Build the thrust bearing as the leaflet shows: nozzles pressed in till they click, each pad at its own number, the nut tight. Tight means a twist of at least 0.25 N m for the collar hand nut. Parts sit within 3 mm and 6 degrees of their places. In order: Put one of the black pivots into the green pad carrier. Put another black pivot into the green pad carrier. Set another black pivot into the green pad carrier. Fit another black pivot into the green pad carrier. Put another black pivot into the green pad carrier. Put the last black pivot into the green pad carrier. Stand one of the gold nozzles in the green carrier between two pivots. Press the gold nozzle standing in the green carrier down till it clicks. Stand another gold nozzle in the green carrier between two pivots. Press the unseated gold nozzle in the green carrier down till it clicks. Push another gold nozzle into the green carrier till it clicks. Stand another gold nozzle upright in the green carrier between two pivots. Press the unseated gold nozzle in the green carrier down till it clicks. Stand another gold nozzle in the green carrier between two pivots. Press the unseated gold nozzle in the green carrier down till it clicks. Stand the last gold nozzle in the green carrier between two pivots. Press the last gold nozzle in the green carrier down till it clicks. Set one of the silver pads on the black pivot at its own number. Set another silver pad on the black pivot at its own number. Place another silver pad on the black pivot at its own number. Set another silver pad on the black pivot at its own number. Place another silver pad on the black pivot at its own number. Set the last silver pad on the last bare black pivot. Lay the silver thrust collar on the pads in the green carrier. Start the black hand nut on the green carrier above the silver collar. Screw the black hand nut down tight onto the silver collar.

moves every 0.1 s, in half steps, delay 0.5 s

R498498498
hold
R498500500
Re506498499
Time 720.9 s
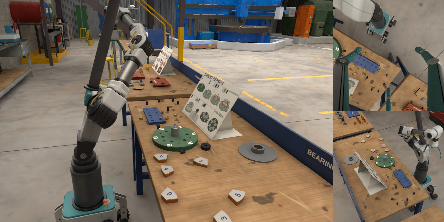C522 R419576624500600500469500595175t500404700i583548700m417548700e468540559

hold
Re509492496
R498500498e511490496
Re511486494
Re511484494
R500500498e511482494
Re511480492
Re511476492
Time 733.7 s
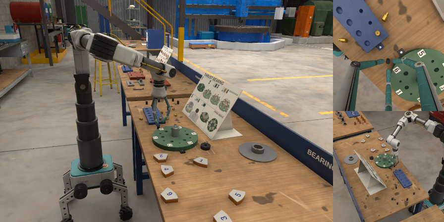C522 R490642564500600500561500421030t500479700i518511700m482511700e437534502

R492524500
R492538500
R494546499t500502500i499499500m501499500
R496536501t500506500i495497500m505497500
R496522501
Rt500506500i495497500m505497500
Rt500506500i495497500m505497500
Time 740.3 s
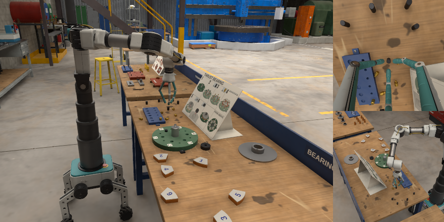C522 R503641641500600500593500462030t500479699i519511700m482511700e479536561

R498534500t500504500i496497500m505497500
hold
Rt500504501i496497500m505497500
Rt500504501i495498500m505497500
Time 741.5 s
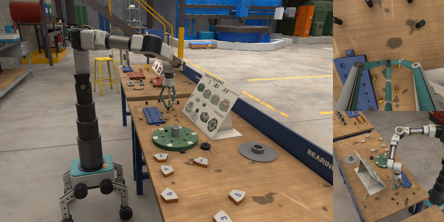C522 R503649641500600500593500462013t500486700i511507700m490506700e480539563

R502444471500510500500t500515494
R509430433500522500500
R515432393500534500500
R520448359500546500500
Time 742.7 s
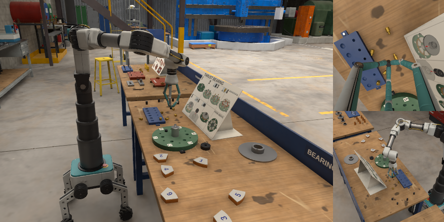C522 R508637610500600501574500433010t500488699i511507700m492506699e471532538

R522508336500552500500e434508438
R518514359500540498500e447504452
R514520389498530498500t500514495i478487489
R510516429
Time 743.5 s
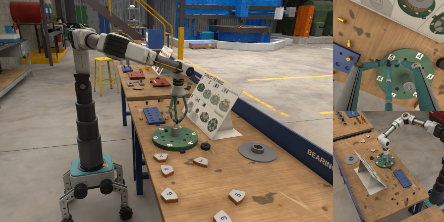C522 R516639558500600501519501402010t500488699i511507699m492506699e448534511

hold
hold
R496508503498500498500
R494520501494500499500t500511496i484491493m516491493
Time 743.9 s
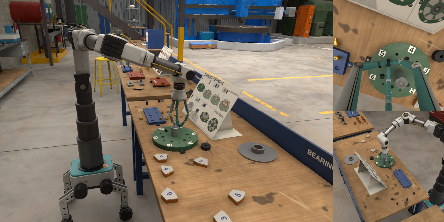C522 R517641551500600500514500401010t500488699i510506699m491505699e446534509

R494530501t500504499i494497498m505497498
R496532501t500499500i501500500m499500500
R496522501t500499500i501501500m499501500
Rt500498500i501501500m499501500
R496502503t500498500i502501500m498501500
Rt500494500i505502500m494503500
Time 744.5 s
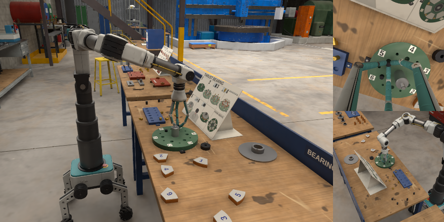C522 R517642551500600498514498401010t500488699i510506699m491505699e446534509

Ri505502500m493504500
hold
Rt500498501
Rt500498501
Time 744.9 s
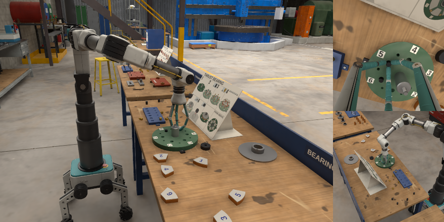C522 R517646551500600497514497401015t500485699i512508699m489507700e447536510

R496494503t500497501i501501500m499500500
R497472515500498500500
R497450537500494500500t500497500
R500440582500488500500t500500499
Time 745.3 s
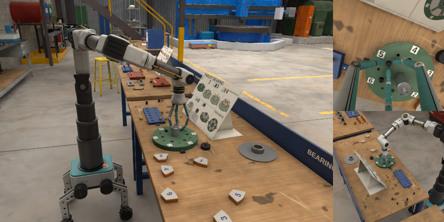C522 R517646551500600497514497401027t500480699i517510700m482510700e448536510

R501448624500480500500t500501500
R502466657500474502500
R502482671500468502500t500501500e581490585
R500492678500464502500
R500494680502460500500
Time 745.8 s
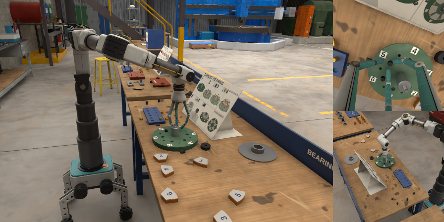C522 R517642554500600497515497401031t500477700i518511700m482510700e448535510

R500496680502458500500
R500496680502456500500
R500496680502456502500e567506627
R500496680502456502500
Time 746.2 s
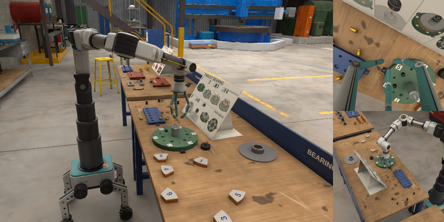C522 R518637577500600497529497404030t500479700i518511700m482510700e456533519

R500498680502456502500
R500498680504458499500
R501498682504460499500
R500498680504462499500
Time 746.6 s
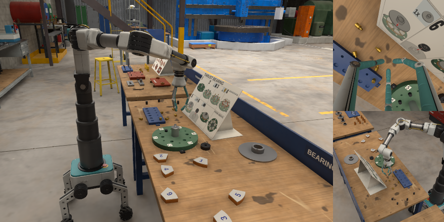C522 R518637605500600498550498413029t500479699i518511700m482510700e469533536

R500502678502464500500
R500508671502468498500
R498518647502476498500
R498522619502482498500
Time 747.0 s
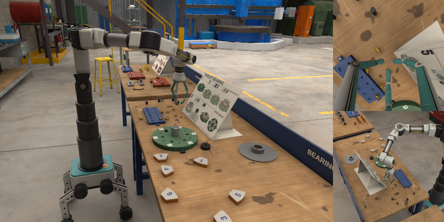C522 R519637633499600499569499427029t500479699i518511700m482510700e478534558

R497518574
hold
hold
hold
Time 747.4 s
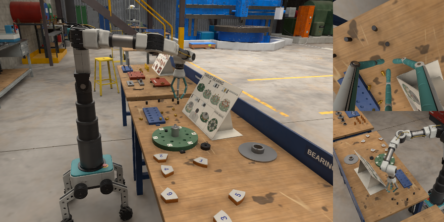C522 R520638660499600499581500442029t500479699i518511700m482510700e482538582

hold
hold
hold
R498514500
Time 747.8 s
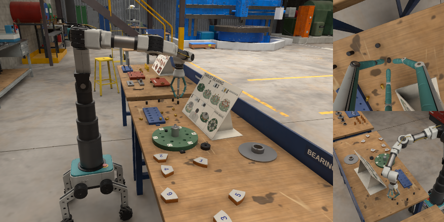C522 R520641672500600500585500447029t500479699i518511700m482510700e481542596

R500530502
R500542502
R500544502t500502500i498498500m503499500
R498532500t500505500i496497500m505497500
Ri496497500
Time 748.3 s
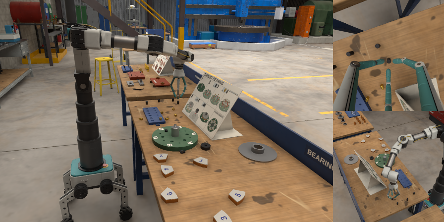C522 R520641672500600500585500447029t500479699i518511700m482510700e481542596

Rt500505500i495498500m505497500
Rt500504500i495498500m505497500
Rt500504500i495498500m505497500
Rt500505500i496497500m505497500
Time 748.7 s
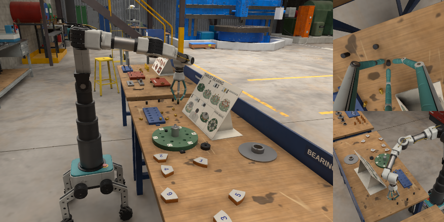C522 R520647673500600500585500447027t500480699i518510700m483510700e480545598

Rt500503499i496497498m505497498
Rt500509496i488493494m513493494
Rt500514494i480489491m520489490
Rt500516494i479488491m521488490
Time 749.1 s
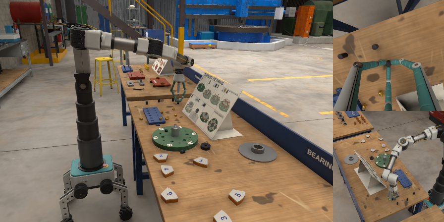C522 R520649672500600500585500447014t500486699i512507700m489506700e480547598

R498492500
R498470492i479488491
R500442480500504500500m519488491e508462472
R502420449500508500500
R503414414500512500500
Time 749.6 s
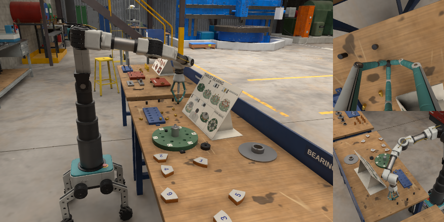C522 R520649672500600500585500447011t500488699i511506699m491505699e480547598

R504430379500516500500
R507452356500520500500
R506474342500522502500
R507488337500524502500
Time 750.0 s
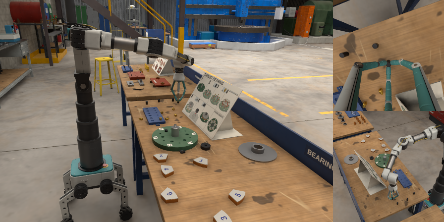C522 R521646671500600500584500446010t500488699i511506699m491505699e481545596

R507494337498526502500e472488365
R507496337498528500500e468490374
R507498337498528500500e461488377
R507498335498528500500
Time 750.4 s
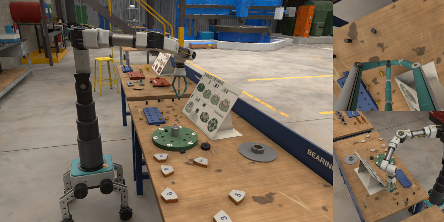C522 R522635655501600500580499440010t500488699i510506699m491505699e482536579

R507496335500530500500
R507498335498530500500
R507498335498530500500
R507498337498528500500
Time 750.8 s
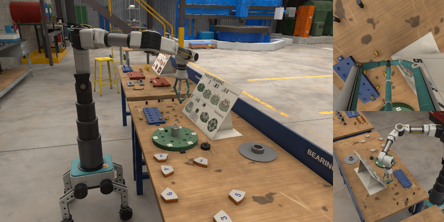C522 R523634630500600501571500430010t500488699i510506699m491505699e478533557

R507496337500528500500
R507496335500526500500
R507498335498526500500e440500429
R507502335498524500500
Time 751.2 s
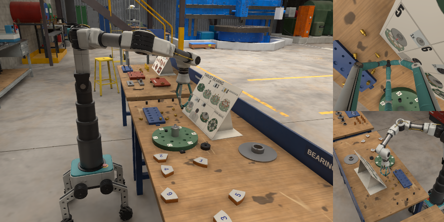C522 R525634604500600500559500419010t500488699i510506699m491505699e470532538

R506510342498520500500
R505520348500518500500
R504530373500514500500
R504534401500510498500
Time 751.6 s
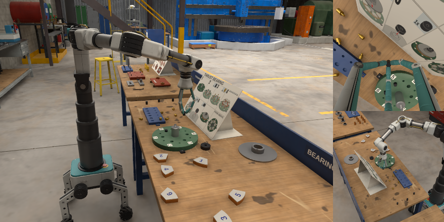C522 R526634578500600500546500411010t500488699i510506699m491505699e461533523

R502526440498506498500
hold
R498504490
hold
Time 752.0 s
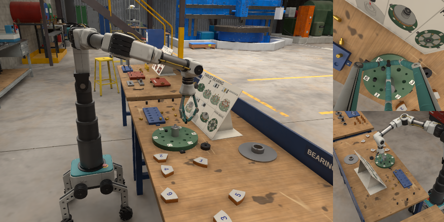C522 R528635553500600500535500406010t500488699i510506699m491505699e452534514

hold
hold
R496508501
R494518501498500500500t500511496i485490493m515492493
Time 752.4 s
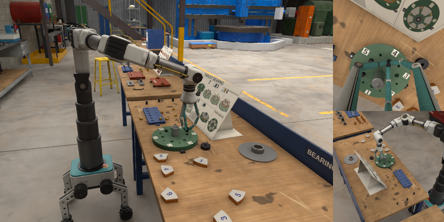C522 R529640540500600500531500405010t500488699i510506699m491505699e449536512

R494528501t500504499i495497498m505497498
R496530503t500499500i500501500m499500500
R496522503t500499500i501501500m499500500
Rt500498500i501501500m498501500
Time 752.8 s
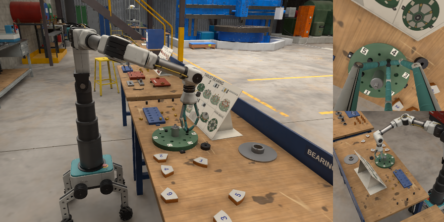C522 R529641539500600499531499405010t500488699i510506699m491505699e449536512

Rt500498500i502501500
Rt500494500i505503500m494503500
Ri506503500m494504500
hold
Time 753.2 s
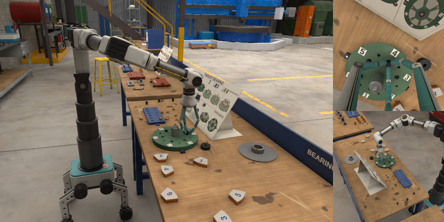C522 R528645539500600499531499405013t500487699i512507699m489506700e450537512

Ri503501500
Ri502501500
R496492503t500499500i502501500m499501500
R494466509500498498500i501500500
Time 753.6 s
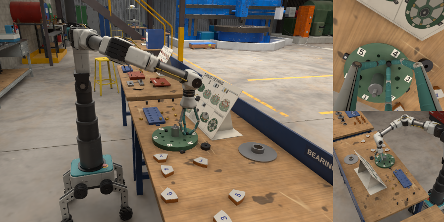C522 R528646539500600499531499405021t500482699i515509699m486508699e450538513

R486436523500494498500i499500500
R470414555500486500500m499500500
R451412588500478500500
R435432622500472502500e499474496
R425456642498466500500
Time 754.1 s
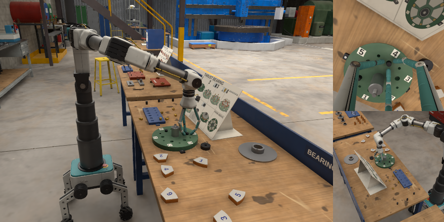C522 R528646539500600499531499405029t500480699i520511699m482511699e450538513

R419478653498462502500
R416488658500458502500
R413494661500456502500
R413496661502452502500e546496546
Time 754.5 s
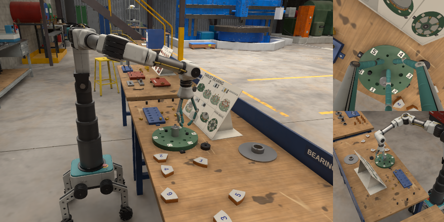C522 R524635548501600499538499408030t500479699i518511699m481511699e448535510

R413498661502452502500e555492558
R415498660502450502500
R414498659500450502500
R414498659500448502500
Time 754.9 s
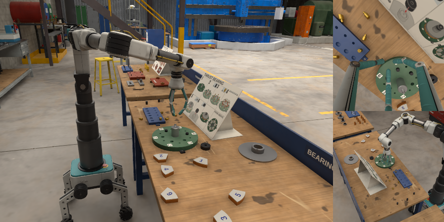C522 R512631572501600498556498417030t500479699i518511699m481511699e450532513

R414498659502448502500e565500599
R415496660502450502500e566494613
R415496660502452502500
R413498661502454500500
